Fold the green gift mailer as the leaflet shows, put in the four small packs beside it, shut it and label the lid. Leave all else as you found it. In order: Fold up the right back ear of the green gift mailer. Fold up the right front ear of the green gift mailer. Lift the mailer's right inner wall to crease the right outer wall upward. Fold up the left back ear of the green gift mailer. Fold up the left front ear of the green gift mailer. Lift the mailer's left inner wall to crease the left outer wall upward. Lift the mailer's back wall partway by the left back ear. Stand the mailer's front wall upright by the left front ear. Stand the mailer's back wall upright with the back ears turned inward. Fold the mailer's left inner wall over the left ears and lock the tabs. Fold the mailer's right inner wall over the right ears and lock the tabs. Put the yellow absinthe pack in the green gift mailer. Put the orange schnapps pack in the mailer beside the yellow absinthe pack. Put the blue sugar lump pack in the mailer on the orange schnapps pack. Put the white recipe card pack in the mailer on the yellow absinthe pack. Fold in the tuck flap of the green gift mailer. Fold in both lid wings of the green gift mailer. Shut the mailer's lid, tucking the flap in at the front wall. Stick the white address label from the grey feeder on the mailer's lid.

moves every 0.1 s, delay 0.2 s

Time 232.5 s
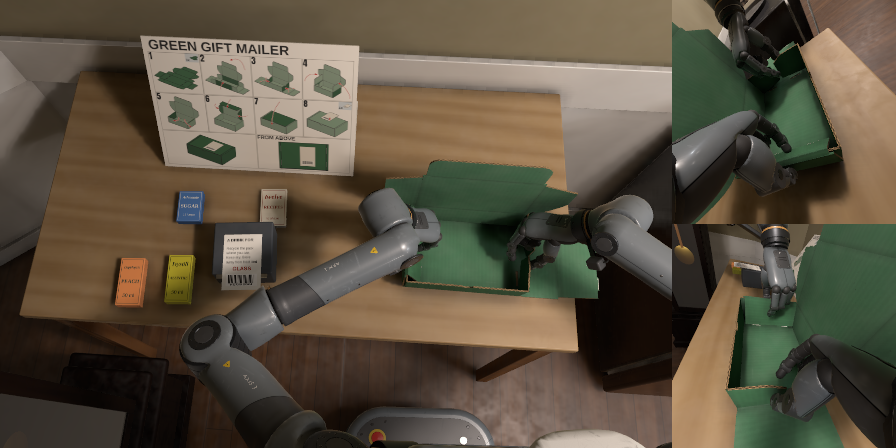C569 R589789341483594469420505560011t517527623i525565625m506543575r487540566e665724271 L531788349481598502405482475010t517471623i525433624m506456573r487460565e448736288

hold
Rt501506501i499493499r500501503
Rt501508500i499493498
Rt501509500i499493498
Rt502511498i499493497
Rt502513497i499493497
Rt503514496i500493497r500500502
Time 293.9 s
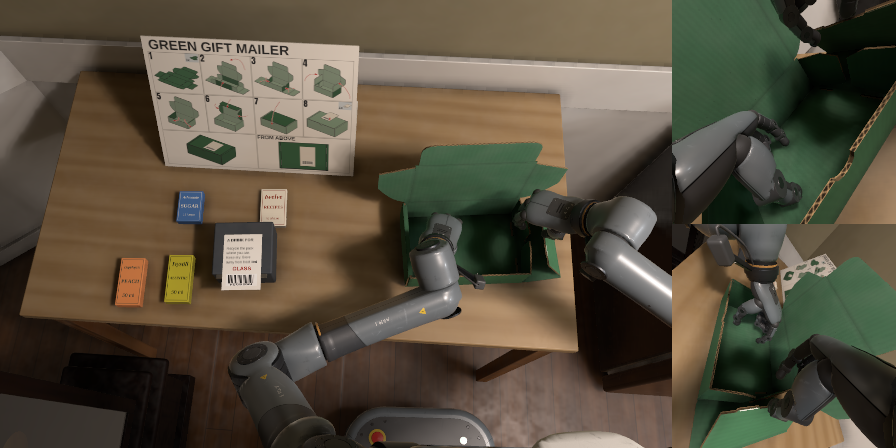C569 R591774353507599516418497557018t517519623i525563625m506544575r487540567e664734265 L549799351501600501468501405037t515491623i527419624m506456573r487460565e463756281

R509499503513519510500i500495500
R509499503513520510500i500495500
R509499503514520510500i500495500
R509500503513519509500i500495500
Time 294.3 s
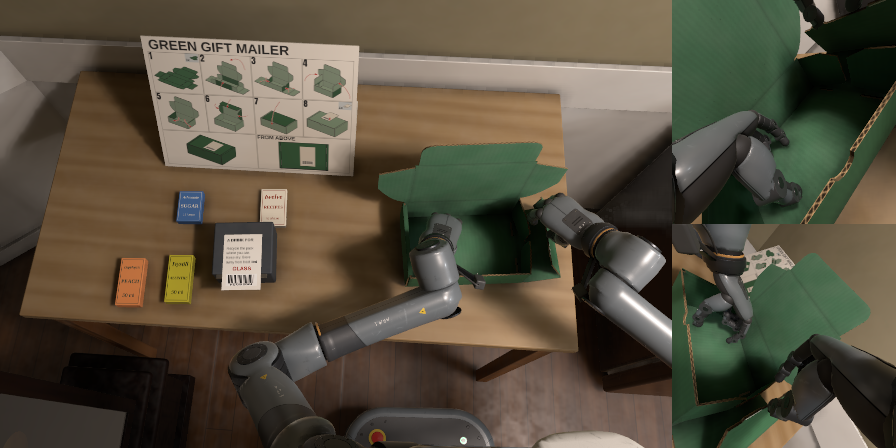C569 R594773354499594534439473574015t517519623i524558625m506544575r487540567e663744249 L549799351501600501468501405037t515491623i527419624m506456573r487460565e463756281

R506501502508512505500t500506500i500496499
R502503502503505502500t501520496i499484492m500500498r500500498
R501503503t503534490i498471483m500500497r500500497
Rt505540482i497466475m500500497r500500497
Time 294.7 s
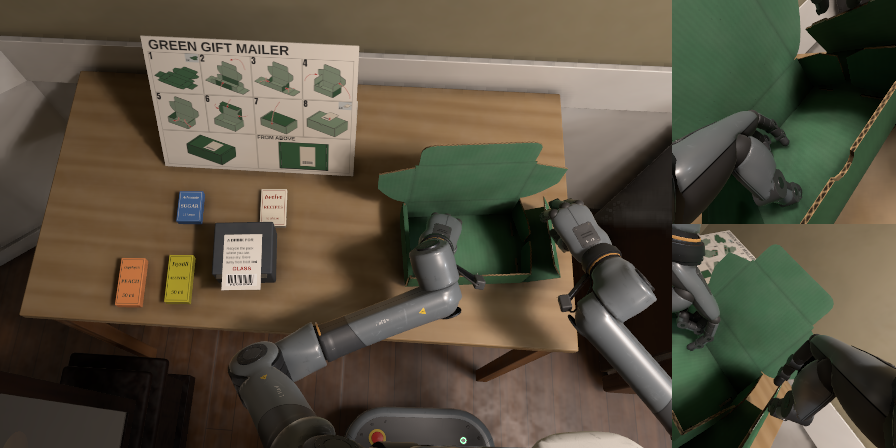C569 R597771354498587549462454580011t517520623i524552625m506544575r487540567e652758236 L549799351501600501468501405037t515491623i527419624m506456573r487460565e463756281

Rt504530487i498475483m500500497r500500497
Rt505522491i499482489m500500497r500500497
R500501502t504494504i501516507m500500503r500500503
Rt503490506
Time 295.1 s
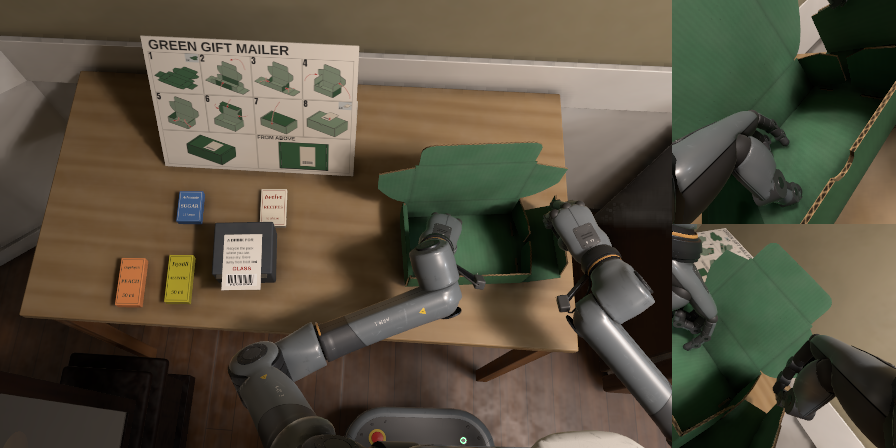C569 R598772354498587550463453580000t512539619i523536617m506544572r487540563e651759235 L549799351501600501468501405037t515491623i527419624m506456573r487460565e463756281

Rt503493505i501518508
R503500501495500501500t502487503i502525506
R509497500486500503500t500481503i502530506
R513494500479500505500t500476502i503531504
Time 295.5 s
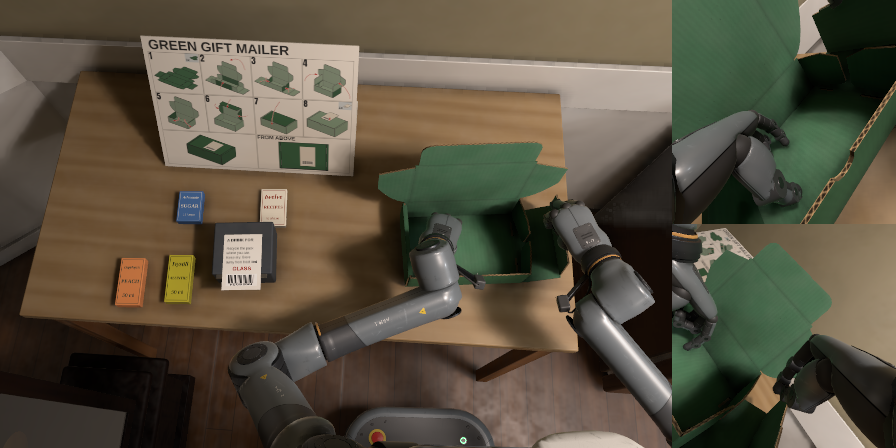C569 R598772354498587550463453580000t512544620i523539619m506544574r487540566e651759235 L549799351501600501468501405037t515491623i527419624m506456573r487460565e463756281

R514494499477499505500t502485501
R515496498478499506500t503492500i501507500
R518498498478500507500t503498500i500501500
R524505497481501511500
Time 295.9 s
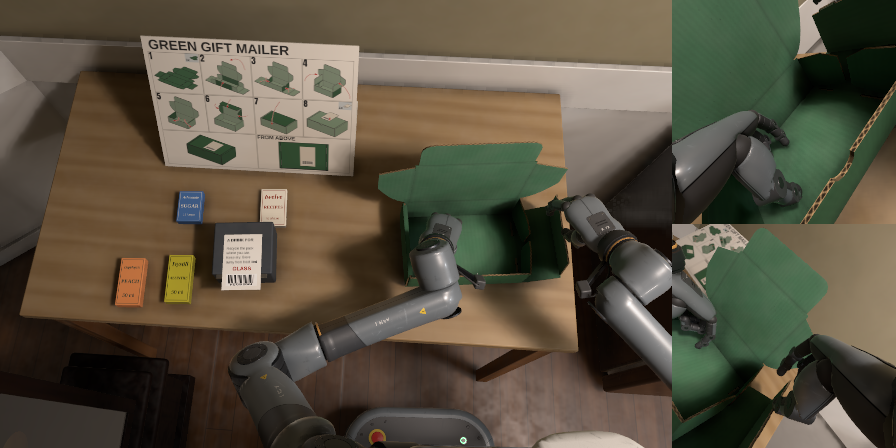C569 R602770352493596526465473590020t512521623i526572625m506544575r487540566e660749243 L549799351501600501468501405037t515491623i527419624m506456573r487460565e463756281

R531515496486503515500t501500500
R535527494490505519500e500504476
R534534494494506521500
R525542495496507521500t501501500i500499500
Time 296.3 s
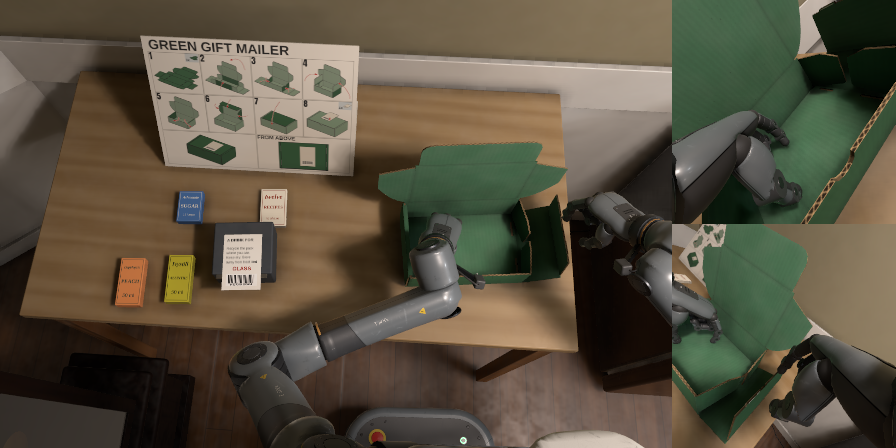C569 R612772349477597501470492595023t515519623i526573625m506544575r487540566e666741244 L549799351501600501468501405037t515491623i527419624m506456573r487460565e463756281

R511550496496507519500
R497548498496506517500
R486539499496505514500
R481525500498503510500
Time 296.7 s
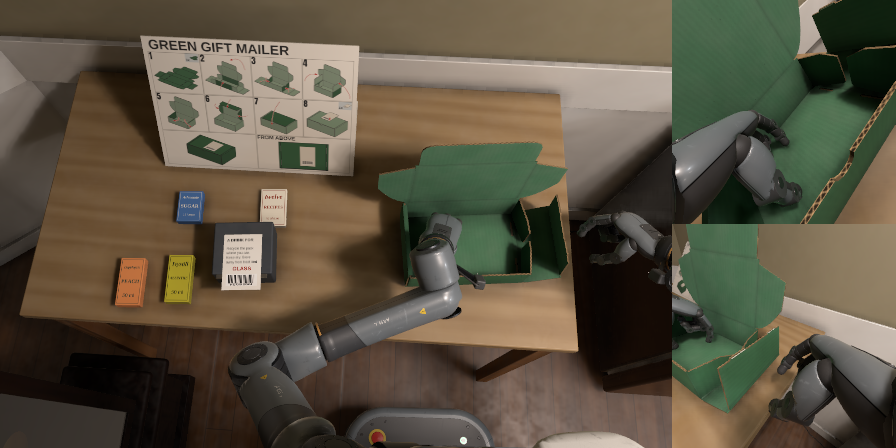C569 R621788346449586498481491598022t516520623i526573625m506544575r487540566e662748235 L549799351501600501468501405037t515491623i527419624m506456573r487460565e463756280

R482512500499501506500
R486503501501499503500
R489500502503496501500
R492499503507492501500
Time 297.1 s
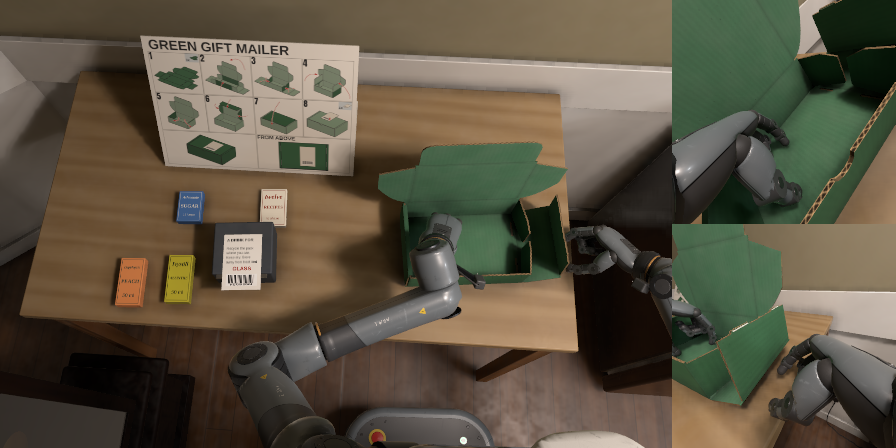C569 R614799345435576498487492599022t516520623i526572625m506544575r487540566e656755234 L549799351501600501468501405037t515491623i527419624m506456573r487460565e463756280

R495497504511487502500
R497496505514484502500
R498495505514483502500
R498496505511487501500
